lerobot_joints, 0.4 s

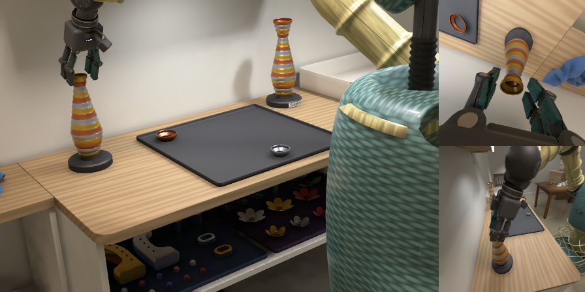R joints 136 -13 37 59 -35 -60 45, 916 207 262, 42 0 -91, 0 100 0, 56. Torso joints 496. Camera -550 919 669, 73 -57 -37, -63 -77 -5
{"j1.pos": 136.1, "j2.pos": -13.0, "j3.pos": 36.5, "j4.pos": 59.2, "j5.pos": -34.9, "j6.pos": -59.6, "j7.pos": 45.3, "grip.pos": 50, "t1.pos": 496.2}

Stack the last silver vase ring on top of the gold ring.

{"j1.pos": 143.4, "j2.pos": -8.4, "j3.pos": 37.7, "j4.pos": 72.0, "j5.pos": -35.8, "j6.pos": -56.1, "j7.pos": 48.3, "grip.pos": 53, "t1.pos": 497.1}
